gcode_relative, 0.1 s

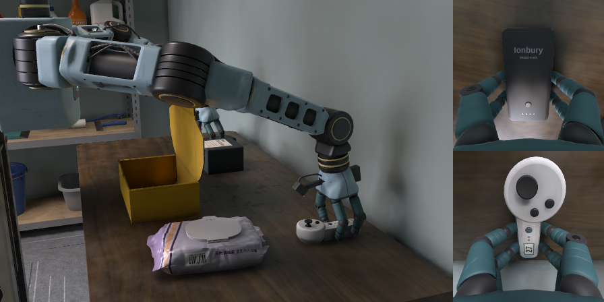R 617 -387 20, 17 0 -98, -1 100 0, 27, tips 19 -21 130, 19 22 131, -19 22 131, -19 -21 130. L 554 364 19, 17 4 -99, 21 -98 0, 61, tips 19 38 130, 19 -39 131, -19 -39 131, -19 39 131. Base. Camera 126 -1173 445, 29 92 -28, 95 -30 -1

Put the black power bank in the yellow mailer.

T1 G91 G1 X0.0 Y1.1 Z10.9 A0.0 B0.0 C0.0 S12.3
T2 G91 G1 X-0.8 Y-0.1 Z9.8 A0.0 B0.0 C0.0 S46.2
